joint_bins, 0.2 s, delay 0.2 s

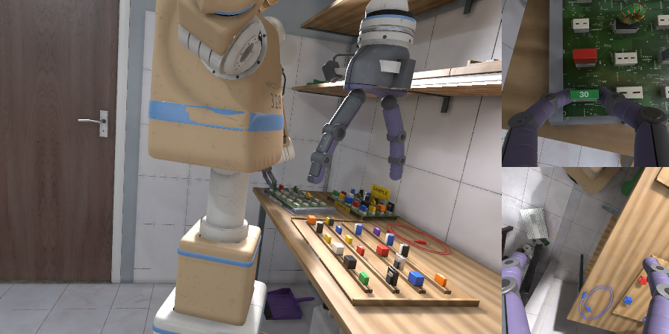R joints 150 59 -121 143 -81 34 129, 241 -342 1139, 0 0 -100, 77 64 0, 126, tips 0 -74 146, 0 74 147. L joints 19 22 107 86 61 -97 -47, 69 682 844, 43 28 -86, 54 -84 0, 22, tips 0 19 145, 0 -19 146. Torso joints 591. Base. Camera 158 -745 1204, -14 97 -19, 98 16 11

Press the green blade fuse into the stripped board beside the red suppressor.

128 128 128 128 128 128 128 255 128 128 128 128 128 128 127 128 127 128 128 127 129 14 128 128 128 128 128 128 128 128 128 128
